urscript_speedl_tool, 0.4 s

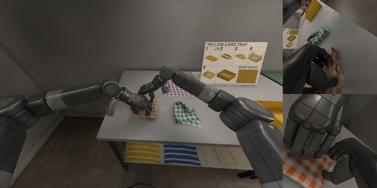R 23 418 402, 0 100 0, -99 0 11, 37, tips 15 21 125, 21 73 125, 4 73 125, -12 74 121, -27 76 109. L -1 415 315, 14 98 16, -99 12 12, 38, tips 14 -19 124, 21 -73 125, 4 -73 125, -13 -74 122, -28 -76 109. Base. Head 3 32. Camera 1274, -1 66 75, 100 1 0

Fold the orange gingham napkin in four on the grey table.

speedl(in_tool([-0.001, 0.000, -0.027, 0.00, 0.00, 0.00]), a=5) # right
rq_move(157) # right
set_thumb([0.000, 0.000, 0.000]) # right
set_index([0.000, 0.000, 0.000]) # right
set_middle([0.000, 0.000, 0.000]) # right
set_ring([0.000, 0.000, 0.000]) # right
set_little([0.000, 0.000, 0.000]) # right
speedl(in_tool([-0.006, -0.001, -0.039, 0.00, 0.00, 0.00]), a=5) # left
rq_move(141) # left
set_thumb([0.003, -0.003, 0.001]) # left
set_index([0.000, 0.000, 0.000]) # left
set_middle([0.000, 0.000, 0.000]) # left
set_ring([0.000, 0.000, 0.000]) # left
set_little([0.000, 0.000, 0.000]) # left
set_base([0.000, 0.000, 0.000])
set_head([0.00, 0.00])
